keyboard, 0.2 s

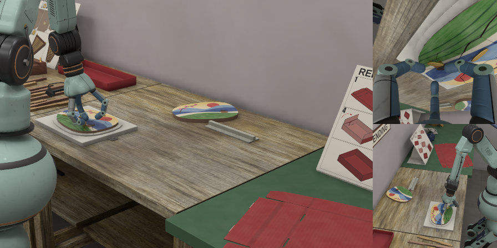R -291 615 1664, 25 96 -9, 51 -5 86, 41, tips 0 -29 132, 25 15 133, -25 14 132. Base. Camera 660, 0 35 94, 100 -1 0

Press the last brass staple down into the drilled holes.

> a1 f1 i1 x10 thumb 0 2 0 index -2 -1 0 middle 2 -1 0
